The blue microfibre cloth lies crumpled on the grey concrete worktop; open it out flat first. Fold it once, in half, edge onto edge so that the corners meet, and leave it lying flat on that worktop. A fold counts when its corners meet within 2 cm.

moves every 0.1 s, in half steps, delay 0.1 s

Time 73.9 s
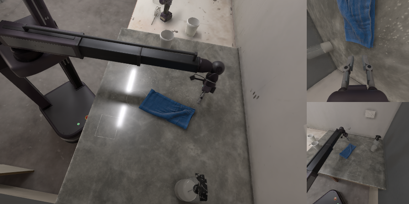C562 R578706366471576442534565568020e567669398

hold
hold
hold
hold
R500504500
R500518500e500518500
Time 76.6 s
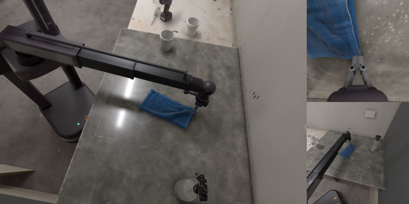C562 R577726362495599491545510589000e555677374

hold
R500500500
hold
hold
R500496500
R500488500e501488498
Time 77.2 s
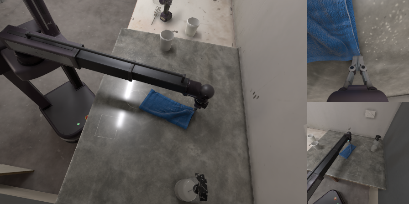C562 R577726362500600500545500589000e553678370

R500474500e501474498
R500460500e501462498
R500448500e501456498
R500440500e501454498
R500442500e501456498
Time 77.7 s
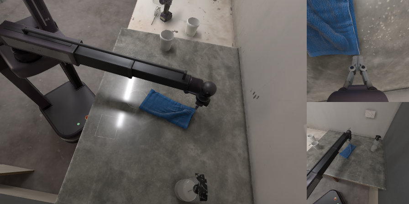C562 R577719362500600499545500589000e553670370

R500444500e501456498
R500442500e501456498
R500442500e501456498
R500442500e501456498
R500442500e501456498
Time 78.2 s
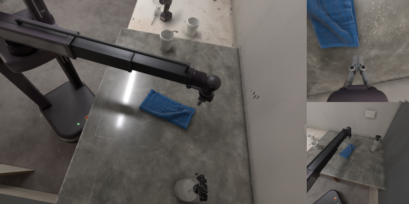C562 R577706362500600499545501589000e553657370

R500444500e501456498
R500442500e501456498
R500448500e501456498
R500458500e501458498
R500476500e501476498
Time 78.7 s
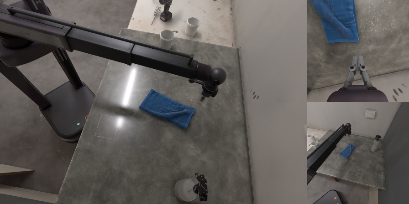C562 R577695362500600499545501589000e553645370

hold
hold
hold
hold
R479498507500494500510
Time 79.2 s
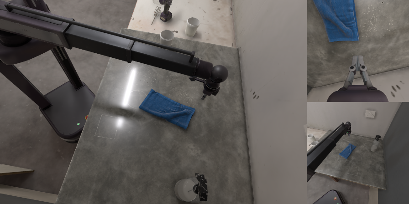C562 R577691362500600499545501589000e553642370

R456500515500484500508
R431498522502476501500
R415498528502470501506
R408500532500466500500
R408500532500466500508
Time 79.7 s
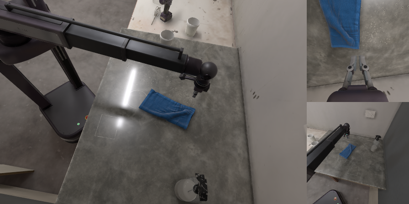C562 R566690366500600500533500594006e540642374

R406500532500466500500
R406500532500466500504
R408500532500466500500
R410500533499466502504
R408500532499466502500
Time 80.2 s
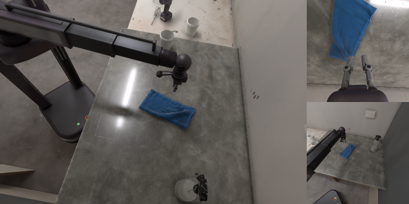C562 R538691376500600500498500600018e514642383

R410500531502466501500
R427498523502474501500
R448500517500482500500
R475500509500490500500
R493500502500496500503
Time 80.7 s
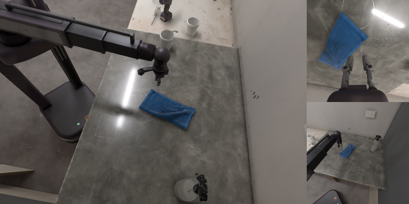C562 R517690383500600500471500596022e493642390

hold
hold
hold
hold
R494500515
R490500528
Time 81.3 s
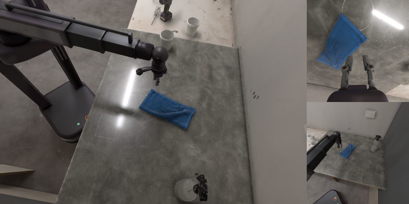C562 R516690383500600500469500595025e492642390

R492500523
hold
hold
hold
R500508500e502508501
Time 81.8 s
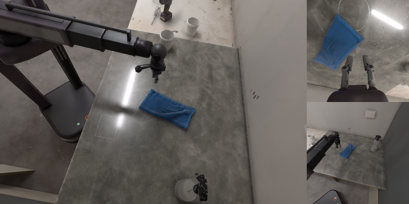C562 R515690387500600500470500595025e490642393

R500520500e502520501
R500534500e502534501
R500544500e502540501
R500554500e502544501
R500558500e502544501
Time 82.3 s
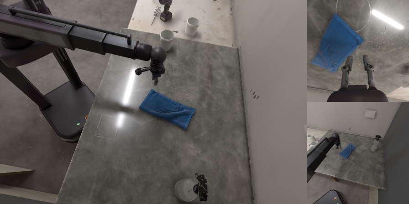C562 R515697387500600500470500595025e490648393

R500558500e502544501
R500556500e502544501
R500556500e502544501
R501556498e502544501
R501556498e502544501
